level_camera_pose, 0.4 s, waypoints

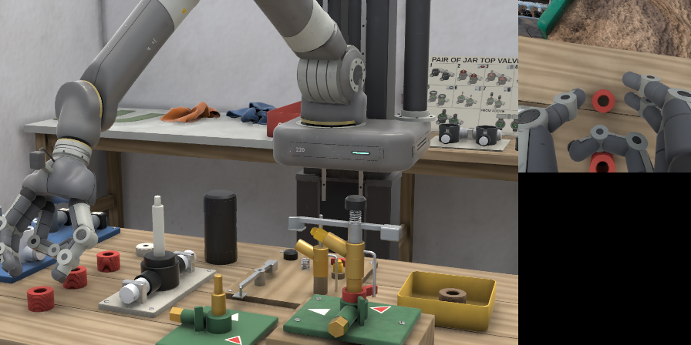R -341 388 1166, -18 81 -56, -95 0 32, 54, tips 0 -39 176, 30 32 178, 0 39 178, -30 -25 119. Camera 456, 0 21 98, 100 1 0
R415597542482581444405500532054t500500500i500500500m500500500r500500500

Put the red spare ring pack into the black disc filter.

R415607542481581444405500532054i500500501m500500501
